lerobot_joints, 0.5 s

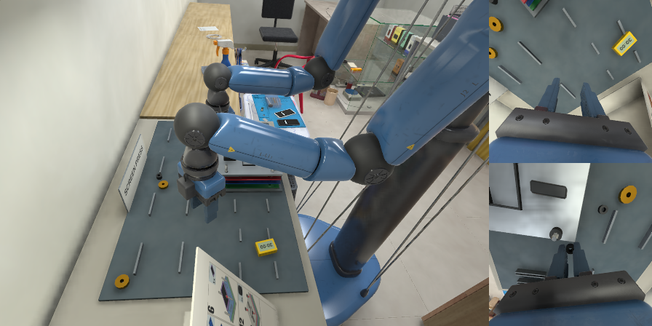R joints -16 10 89 0 -99 85, 486 -102 75, 0 0 -100, 94 34 0, 15. L joints -2 13 95 0 -108 41, 512 203 128, 0 0 -100, -64 77 0, 42. Torso joints 790. Base. Camera 470 555 593, -9 -73 -68, -100 6 6
{"right_j1.pos": -15.6, "right_j2.pos": 10.3, "right_j3.pos": 88.9, "right_j4.pos": 0.1, "right_j5.pos": -99.1, "right_j6.pos": 85.5, "right_grip.pos": 16, "left_j1.pos": -1.6, "left_j2.pos": 13.1, "left_j3.pos": 94.7, "left_j4.pos": 0.0, "left_j5.pos": -107.9, "left_j6.pos": 41.5, "left_grip.pos": 44, "t1.pos": 790.3, "forward.pos": 0.0, "left.pos": 0.0, "turn_left.pos": 0.0}

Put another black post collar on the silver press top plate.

{"right_j1.pos": -18.2, "right_j2.pos": 6.6, "right_j3.pos": 104.6, "right_j4.pos": 0.1, "right_j5.pos": -111.4, "right_j6.pos": 79.1, "right_grip.pos": 11, "left_j1.pos": -1.7, "left_j2.pos": 13.0, "left_j3.pos": 94.9, "left_j4.pos": 0.0, "left_j5.pos": -108.0, "left_j6.pos": 41.5, "left_grip.pos": 44, "t1.pos": 790.2, "forward.pos": 0.0, "left.pos": -0.2, "turn_left.pos": 0.0}
